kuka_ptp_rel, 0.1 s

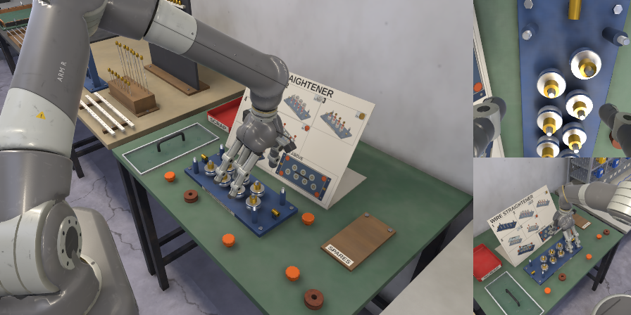R joints -64 52 -59 103 41 72 129, 560 238 111, -2 14 -99, -98 -18 0, 97, tips 0 -61 183, 30 107 170, 0 60 184, -30 106 170. Torso joints 767. Base. Camera 161 -420 725, 37 71 -60, 88 -48 -4

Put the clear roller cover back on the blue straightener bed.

GRIP(152.3)
SET_thumb({thumb_x 0.0, thumb_y 1.0, thumb_z 0.1})
